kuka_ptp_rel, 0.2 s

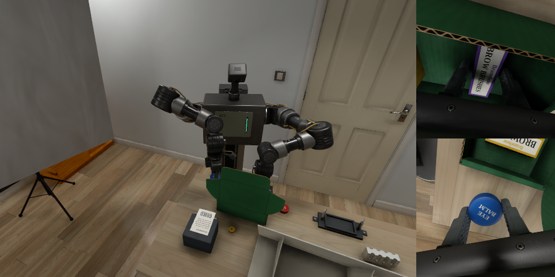R joints 128 12 -116 114 -59 26 -91, 452 -92 124, 1 0 -100, 98 22 1, 48. L joints 106 19 -110 108 -67 -5 162, 539 111 20, 25 -8 -97, 30 96 0, 48. Torso joints 691. Base. Camera 1245 -62 871, -83 -6 -55, -7 100 -1

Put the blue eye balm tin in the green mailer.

R: PTP_REL {A1 -0.02, A2 0.04, A3 -0.01, A4 0.06, A5 0.01, A6 -0.05, A7 0.01}
R: GRIP(45.3)
L: PTP_REL {A1 0.97, A2 0.09, A3 0.55, A4 0.20, A5 -0.58, A6 1.04, A7 0.24}
